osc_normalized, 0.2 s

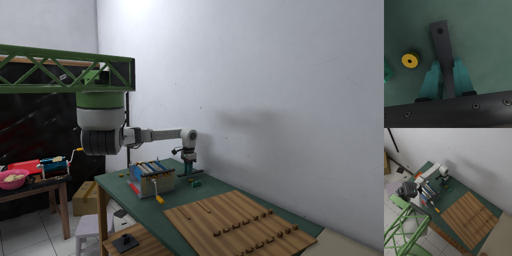R 911 170 35, 0 0 -100, 24 97 0, 21. Base. Camera -2 -701 569, 72 67 -21, 69 -73 4

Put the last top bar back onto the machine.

[-0.086, 0.052, 0.233, 0.000, 0.000, 0.000, 1.00, 0.000, 0.000, 0.000]
